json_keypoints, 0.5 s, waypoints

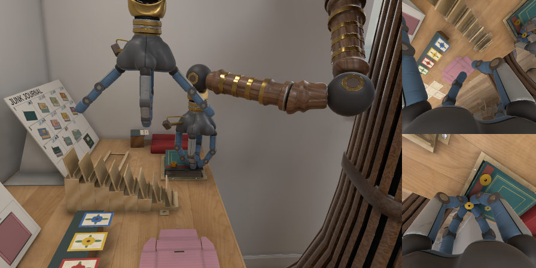R 469 -55 58, 0 0 -100, -1 -100 0, 18, tips 0 -18 177, 19 -2 177, 1 19 178, -19 0 177. L 541 202 268, 0 -1 -100, 29 -96 0, 24, tips 0 22 179, 146 0 157, 0 -21 178, -146 0 158. Base. Camera 318 795 434, 15 -94 -30, -98 -18 6
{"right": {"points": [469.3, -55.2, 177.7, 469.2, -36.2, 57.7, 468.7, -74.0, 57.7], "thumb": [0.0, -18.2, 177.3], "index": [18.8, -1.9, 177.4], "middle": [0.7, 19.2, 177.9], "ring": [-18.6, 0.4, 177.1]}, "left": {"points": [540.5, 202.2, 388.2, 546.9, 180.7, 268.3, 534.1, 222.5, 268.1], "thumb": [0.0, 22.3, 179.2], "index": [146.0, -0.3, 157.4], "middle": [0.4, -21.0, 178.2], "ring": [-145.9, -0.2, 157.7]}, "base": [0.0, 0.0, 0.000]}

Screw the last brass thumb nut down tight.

{"right": {"points": [469.1, -54.4, 178.9, 479.5, -49.4, 58.9, 459.3, -60.4, 58.9], "thumb": [0.0, -11.2, 173.4], "index": [7.8, 1.2, 171.4], "middle": [0.4, 5.6, 170.2], "ring": [-7.8, -0.2, 171.4]}, "left": {"points": [540.4, 201.8, 388.7, 546.9, 180.1, 268.8, 533.9, 222.3, 268.6], "thumb": [0.0, 22.9, 179.0], "index": [146.0, 0.1, 157.5], "middle": [0.4, -21.3, 178.3], "ring": [-146.5, -0.2, 157.5]}}
